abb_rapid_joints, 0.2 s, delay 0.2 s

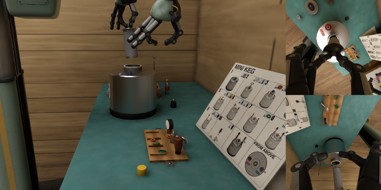R joints 115 72 -117 114 -72 21 -50, 448 -320 341, -2 33 -94, -100 -6 0, 25, tips 0 -22 129, 23 101 131, 0 21 131, -23 101 131. L joints 120 20 -103 123 -68 16 -35, 414 17 414, 9 -9 -99, 64 -76 12, 8, tips 0 15 144, 23 -77 145, 0 -11 146, -23 -78 145. Torso joints 826. Base. Camera 177 -1038 388, 27 92 -28, 96 -28 0
T_ROB_R: MoveAbsJ [114.8,71.6,-116.8,114.1,-71.8,20.6,-49.5], vmax, fine, tool0;
T_ROB_R: g_MoveTo 25.3;
T_ROB_R: Set_thumb [0.0,-22.4,128.9];
T_ROB_R: Set_index [23.0,100.8,130.8];
T_ROB_R: Set_middle [0.0,20.5,130.5];
T_ROB_R: Set_ring [-23.0,101.0,130.7];
T_ROB_L: MoveAbsJ [120.3,20.3,-102.9,123.2,-68.4,16.4,-35.2], vmax, fine, tool0;
T_ROB_L: g_MoveTo 7.7;
T_ROB_L: Set_thumb [0.0,14.6,144.5];
T_ROB_L: Set_index [23.0,-77.4,145.0];
T_ROB_L: Set_middle [0.0,-10.7,146.3];
T_ROB_L: Set_ring [-23.0,-78.2,145.1];
Set_torso [825.8];
Set_base [0.0,0.0,0.0];

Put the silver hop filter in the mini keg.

T_ROB_R: MoveAbsJ [114.8,71.6,-116.7,114.2,-71.8,20.6,-49.5], vmax, fine, tool0;
T_ROB_R: g_MoveTo 25.6;
T_ROB_R: Set_thumb [0.0,-22.3,128.9];
T_ROB_R: Set_index [23.0,103.1,128.6];
T_ROB_R: Set_middle [0.0,20.6,130.4];
T_ROB_R: Set_ring [-23.0,103.2,128.5];
T_ROB_L: MoveAbsJ [117.8,18.8,-104.0,123.0,-67.4,13.1,-34.6], vmax, fine, tool0;
T_ROB_L: g_MoveTo 0.0;
T_ROB_L: Set_thumb [0.0,0.0,138.4];
T_ROB_L: Set_index [23.0,-77.1,145.1];
T_ROB_L: Set_middle [0.0,12.2,135.0];
T_ROB_L: Set_ring [-23.0,-79.0,144.3];
Set_base [0.1,0.0,0.0];
